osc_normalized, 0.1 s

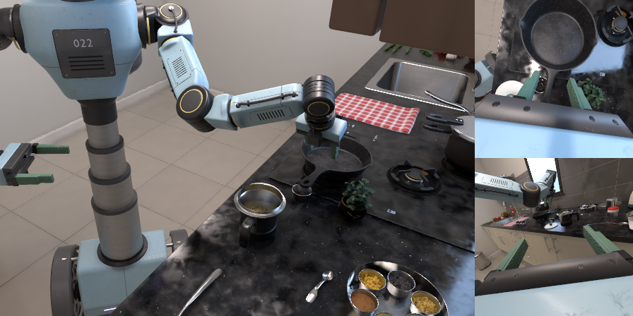R 353 -76 1020, 18 98 1, 98 -18 -1, 110. L 413 576 1020, -32 34 -88, 74 67 -1, 55. Camera 1191 133 1539, -81 22 -54, 24 97 4

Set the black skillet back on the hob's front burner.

done
